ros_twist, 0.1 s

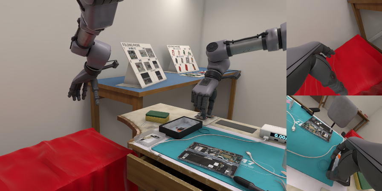R 233 -340 832, 0 0 -100, 5 100 0, 23, tips 15 18 125, 22 68 126, 5 43 75, -11 40 66, -27 38 60. L 618 -70 864, 0 0 -100, -100 0 0, 96, tips 15 12 123, 26 -105 124, 5 -106 125, -16 -106 122, -40 -102 103. Base. Camera -87 378 1077, 65 -72 -23, -74 -67 2

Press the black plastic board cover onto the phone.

right_twist: {linear: {x: 0.099, y: -0.154, z: -0.009}, angular: {x: 0.01, y: 0.01, z: -0.16}}
right_gripper: {position: 0.015}
right_thumb: {thumb_x: 0.005, thumb_y: -0.017, thumb_z: -0.005}
right_index: {index_x: 0.000, index_y: 0.000, index_z: 0.000}
right_middle: {middle_x: 0.000, middle_y: 0.000, middle_z: 0.000}
right_ring: {ring_x: 0.000, ring_y: 0.000, ring_z: 0.000}
right_little: {little_x: 0.000, little_y: 0.000, little_z: 0.000}
left_twist: {linear: {x: 0.000, y: 0.000, z: 0.000}, angular: {x: 0.00, y: 0.00, z: 0.00}}
left_gripper: {position: 0.096}
left_thumb: {thumb_x: 0.000, thumb_y: 0.000, thumb_z: 0.000}
left_index: {index_x: 0.000, index_y: 0.000, index_z: 0.000}
left_middle: {middle_x: 0.000, middle_y: 0.000, middle_z: 0.000}
left_ring: {ring_x: 0.000, ring_y: 0.000, ring_z: 0.000}
left_little: {little_x: 0.000, little_y: 0.000, little_z: 0.000}
cmd_vel: {linear: {x: 0.000, y: 0.000}, angular: {z: 0.00}}
